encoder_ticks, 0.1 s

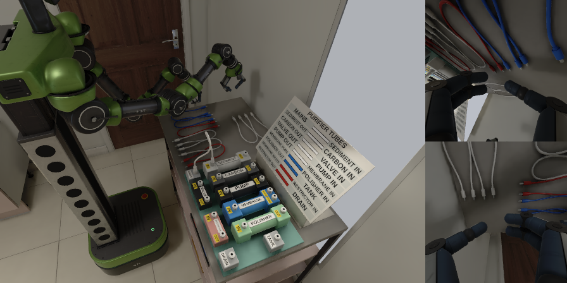R joints -25 61 57 -16 -80 -158, 761 61 1046, 1 0 -100, -100 0 -1, 27, tips 0 -22 130, 12 21 130, -12 22 130. L joints -1 17 118 0 -100 -117, 589 133 960, 19 -57 -80, 67 67 -32, 25, tips 0 22 130, 12 -21 131, -12 -21 131. Torso joints 549. Base. Camera 224 -945 1757, 28 66 -70, 92 -38 1
1765,2745,2694,1866,1133,250,27,0,-22,130,12,21,130,-12,22,130,2035,2244,3393,2047,913,712,25,0,22,130,12,-21,131,-12,-21,131,549,0,0,2048

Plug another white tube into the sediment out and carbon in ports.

1763,2685,2671,1863,1218,272,26,0,-23,129,12,21,130,-12,21,130,2035,2244,3393,2047,913,712,25,0,22,130,12,-21,131,-12,-21,131,549,0,0,2048
